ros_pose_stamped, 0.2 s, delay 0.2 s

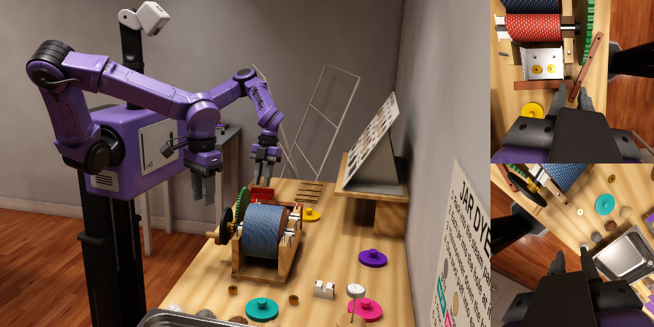R 428 -234 273, 0 0 -100, 91 -42 0, 32. L 408 172 167, -2 -29 -96, -100 4 1, 26. Base. Camera 949 -1087 695, -41 85 -32, 90 43 0
right_pose: {position: {x: 0.4277, y: -0.2341, z: 0.2726}, orientation: {x: 0.842, y: 0.540, z: 0.000, w: 0.001}}
right_gripper: {position: 0.0317}
left_pose: {position: {x: 0.4076, y: 0.1719, z: 0.1671}, orientation: {x: 0.687, y: -0.711, z: 0.099, w: 0.110}}
left_gripper: {position: 0.0256}
base: {forward: 0.0000, left: 0.0000, turn_left: 0.000}

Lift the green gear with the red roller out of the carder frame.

right_pose: {position: {x: 0.4277, y: -0.2345, z: 0.2725}, orientation: {x: 0.842, y: 0.540, z: 0.001, w: 0.000}}
left_pose: {position: {x: 0.4046, y: 0.0689, z: 0.2147}, orientation: {x: 0.760, y: -0.650, z: 0.009, w: 0.008}}
